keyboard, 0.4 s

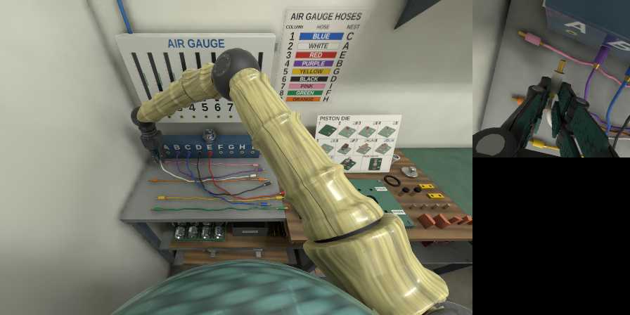R -383 601 617, 0 100 0, 100 0 8, 14. Base. Camera 1564, 0 70 72, 100 0 0

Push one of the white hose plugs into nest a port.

> d1 f37 w21 e3 x14
